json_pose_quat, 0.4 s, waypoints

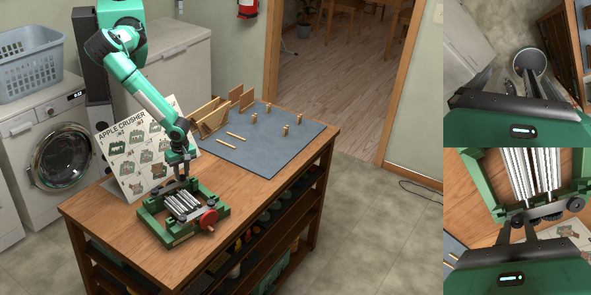R 199 -745 113, 0 0 -100, -95 -32 0, 29. L 352 279 429, -1 0 -100, 0 -100 0, 110. Base. Camera 69 -2018 1138, 18 80 -58, 98 -22 0
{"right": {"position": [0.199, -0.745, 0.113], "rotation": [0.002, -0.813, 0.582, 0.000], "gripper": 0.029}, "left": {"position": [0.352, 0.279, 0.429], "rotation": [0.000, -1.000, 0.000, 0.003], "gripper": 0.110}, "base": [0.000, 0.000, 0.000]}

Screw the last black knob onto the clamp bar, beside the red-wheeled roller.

{"right": {"position": [0.198, -0.745, 0.112], "rotation": [0.002, -0.453, 0.892, -0.001], "gripper": 0.017}, "left": {"rotation": [0.001, -1.000, 0.000, 0.001]}}
